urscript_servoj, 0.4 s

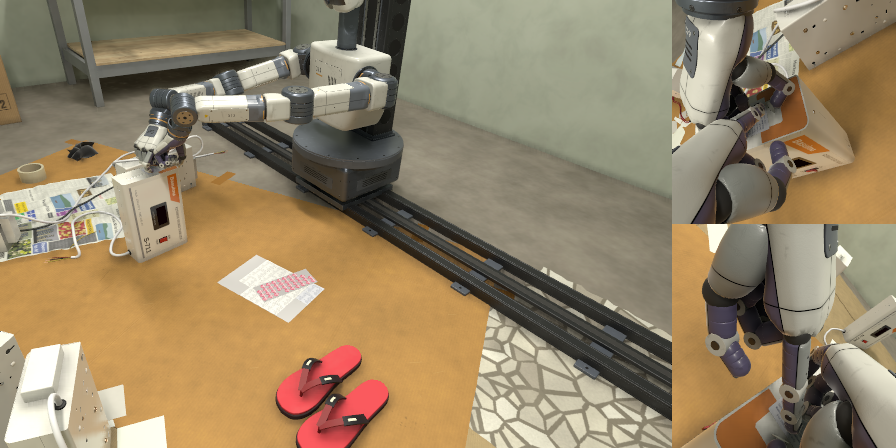R joints 76 6 -61 42 67 -56 -9, 772 -18 290, 5 4 -100, 79 61 7, 27, tips 16 18 106, 16 76 108, 6 44 74, -10 40 66, -21 39 60. L joints 90 3 -90 24 106 -73 -45, 729 68 310, -10 20 -97, -44 87 22, 0, tips 33 -78 95, 27 -144 97, 5 -40 64, -10 -38 59, -22 -38 55. Torso joints 18. Base. Camera 1153 1301 962, -55 -63 -55, -78 62 7
servoj([1.3343, 0.1120, -1.0673, 0.7257, 1.1645, -0.9860, -0.1648]) # right
rq_move(183) # right
set_thumb([0.016, 0.018, 0.106]) # right
set_index([0.016, 0.076, 0.108]) # right
set_middle([0.006, 0.044, 0.074]) # right
set_ring([-0.010, 0.040, 0.066]) # right
set_little([-0.021, 0.039, 0.060]) # right
servoj([1.5767, 0.0514, -1.5623, 0.4158, 1.8563, -1.2728, -0.7769]) # left
rq_move(255) # left
set_thumb([0.033, -0.078, 0.095]) # left
set_index([0.027, -0.144, 0.097]) # left
set_middle([0.005, -0.040, 0.064]) # left
set_ring([-0.010, -0.038, 0.059]) # left
set_little([-0.022, -0.038, 0.055]) # left
set_torso([0.018])
set_base([0.000, 0.000, 0.0000])

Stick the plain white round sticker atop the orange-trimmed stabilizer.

servoj([1.3337, 0.1132, -1.0668, 0.7279, 1.1644, -0.9852, -0.1640]) # right
rq_move(181) # right
set_thumb([0.017, 0.017, 0.107]) # right
set_middle([0.006, 0.043, 0.074]) # right
set_ring([-0.010, 0.040, 0.065]) # right
set_little([-0.021, 0.040, 0.059]) # right
servoj([1.5646, 0.0936, -1.5678, 0.5090, 1.8423, -1.2462, -0.7297]) # left
set_thumb([0.033, -0.078, 0.094]) # left
set_index([0.027, -0.145, 0.095]) # left
set_middle([0.005, -0.039, 0.065]) # left
set_base([0.000, 0.000, 0.0002])
